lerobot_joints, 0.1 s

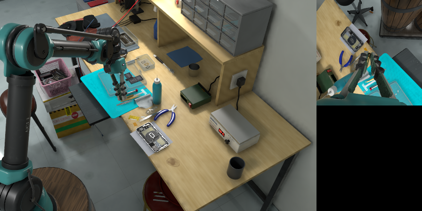R joints -83 31 126 -20 109 -2, 362 513 142, 27 -37 -89, -94 9 -33, 9. Camera 764 -401 1107, -18 67 -72, 97 25 0
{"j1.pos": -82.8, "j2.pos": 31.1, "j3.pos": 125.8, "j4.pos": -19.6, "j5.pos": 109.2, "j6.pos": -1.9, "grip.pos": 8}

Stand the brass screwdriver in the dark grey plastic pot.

{"j1.pos": -79.9, "j2.pos": 30.4, "j3.pos": 127.2, "j4.pos": -25.8, "j5.pos": 111.7, "j6.pos": -12.1, "grip.pos": 6}
